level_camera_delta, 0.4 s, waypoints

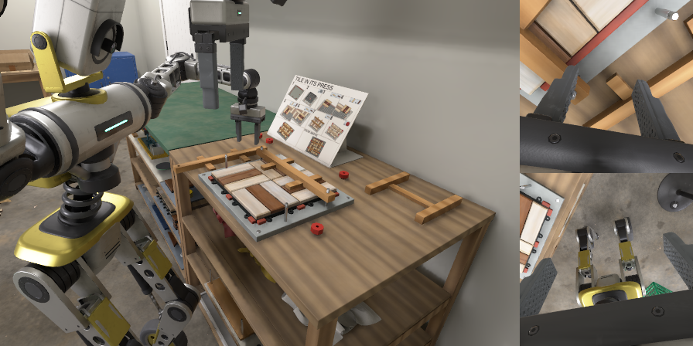R -51 106 477, 0 100 0, -24 0 -97, 110. L -36 398 1016, 0 100 1, -93 -1 38, 56. Base. Camera 1364, 1 46 89, 100 -2 0

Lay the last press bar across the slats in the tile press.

R500500500 L425519560499561501500 B500500500
